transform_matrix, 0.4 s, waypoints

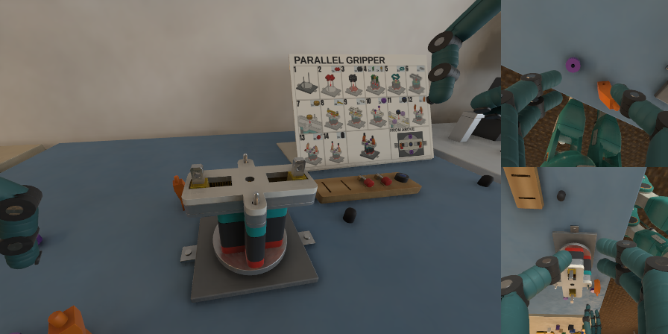R 344 -250 223, 0 31 -95, -100 -8 -3, 24, tips 0 -21 145, 12 20 147, -12 20 147. L 305 193 111, 0 0 -100, 43 -90 0, 48, tips 0 35 146, 12 -30 147, -12 -30 147. Base. Head -9 30. Camera 197 -15 249, 85 -14 -51, -16 -99 0
right matrix: 0.080 -0.997 0.000 0.344 -0.947 -0.076 0.313 -0.250 -0.312 -0.025 -0.950 0.223; gripper: 0.024; thumb: 0.000 -0.021 0.145; index: 0.012 0.020 0.147; middle: -0.012 0.020 0.147
left matrix: 0.904 0.427 0.001 0.305 0.427 -0.904 -0.003 0.193 -0.001 0.004 -1.000 0.111; gripper: 0.048; thumb: 0.000 0.035 0.146; index: 0.012 -0.030 0.147; middle: -0.012 -0.030 0.147
base: 0.000 0.000 0.000
head: -0.162 0.532

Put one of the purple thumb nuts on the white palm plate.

right matrix: 0.080 -0.997 0.000 0.344 -0.947 -0.076 0.312 -0.250 -0.311 -0.025 -0.950 0.223; thumb: 0.000 -0.022 0.145; index: 0.012 0.020 0.146; middle: -0.012 0.019 0.146
left matrix: 0.875 0.484 0.007 0.299 0.484 -0.875 -0.007 0.209 0.003 0.010 -1.000 0.076; gripper: 0.037; thumb: 0.000 0.027 0.144; index: 0.012 -0.025 0.146; middle: -0.012 -0.025 0.146
head: -0.160 0.532
